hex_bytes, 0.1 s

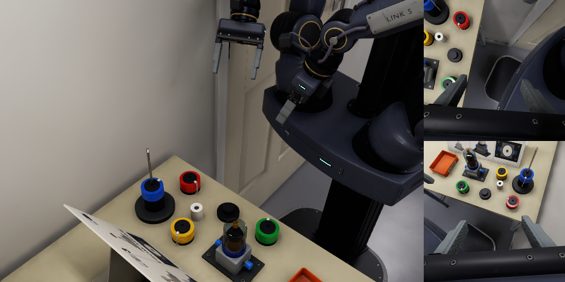R 59 523 864, -17 79 -59, -96 0 28, 86. L 186 551 753, -28 94 19, 55 0 84, 86. Base. Camera 1622, 0 66 75, 100 -1 0

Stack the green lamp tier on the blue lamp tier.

8008008008008008003827BC7608B87D47168D839B800800800
